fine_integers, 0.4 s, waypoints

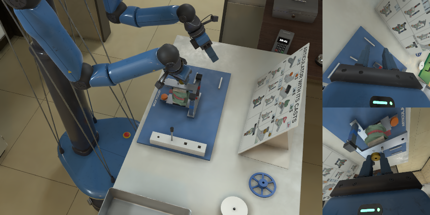R 470 38 175, 9 42 -90, -98 19 -1, 24. L 540 220 163, 57 0 -82, 51 -79 35, 38. Base. Camera 769 -832 1157, -26 56 -78, 92 39 -2
47037,3836,17466,-17557,21334,3875,2441,53991,21955,16275,26692,9237,8441,3804,0,0,0

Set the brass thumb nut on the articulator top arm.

45016,4730,16316,-17924,21026,4097,1949,53996,21951,16272,26692,9237,8442,3804,-1,-8,-1
